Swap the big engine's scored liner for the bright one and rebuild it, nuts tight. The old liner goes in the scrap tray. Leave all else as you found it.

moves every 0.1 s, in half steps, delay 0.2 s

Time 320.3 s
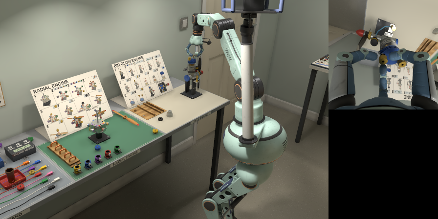C529 R553702800495600495429493430029t500477632i519511632m481511632e582630720

R500500500
hold
Rt500506500i496498500m504498500
R500500500500502500500
R500500500500504500500i496498500m504498500
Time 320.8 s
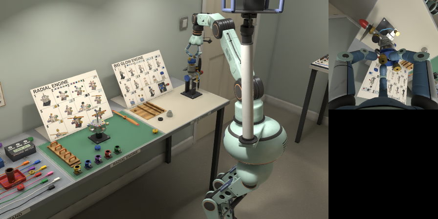C529 R553702800495600495444493418027t500479632i519511632m481510632e582630720

R500500500500508500500t500503500i496497500m504498500
R500500500498510499500t500500501i496497500m504498500
R500500500498516499500t500498500i496497500m500500499
R500500500498528499500t500504497i494497496m506496496
R500500500498548499500t500514491i483491485m518490485
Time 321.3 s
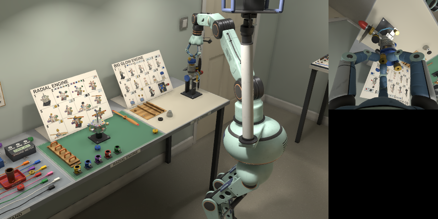C529 R553702800495600495437493423017t500482633i514507633m486509633e582630720

R502500501497566497500t500518487i477488477m524486478
R500500500495586496500t500518488i477487478m523486478
R500500500495598496500t500519485i474486474m525484474
R500500500494606498500t500521483i472485470m527483470
R500500500493606496500t500522482i471484468m528482469
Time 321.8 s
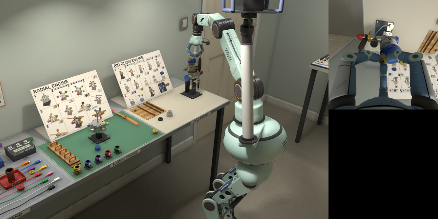C529 R553702800495600496402495479014t500485631i513507632m487509632e582630720

R500500500493608496500
R500500500494608495500t500522481m529482468
R503500500495606496500
R503500500494608498500
R503500500494608498500
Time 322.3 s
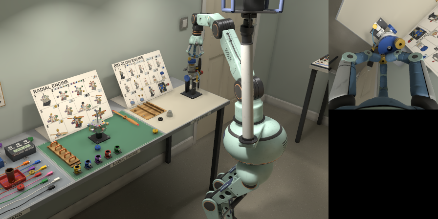C529 R552702800496600496429500570014t500485632i513507632m487508631e582630720

R501500498493606496500
R501500498493604496500
R501500498493608496500
R503500497494608498500
R503500497494606498500
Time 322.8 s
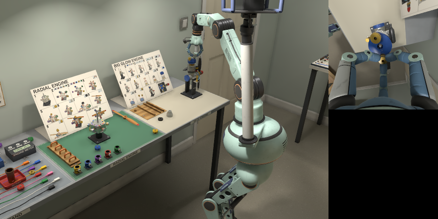C529 R552702800496600496521505598014t500485632i513507632m487508631e582630720

R503500497493606496500
R500500497493606496500
R500500497494606498500t500523479m528483469
R500500497494608498500
R500500497494604498500
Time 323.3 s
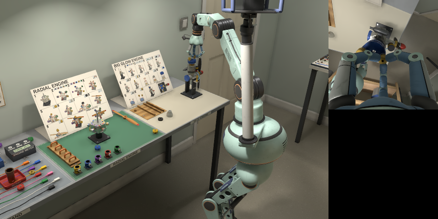C529 R553702800496600496594505534014t500485632i513507632m487508632e582630720

R500500497493606496500
R500500497493608499500i472485470m529483468
R500500497494608498500
R500500497494606498500
R498500499494598498500
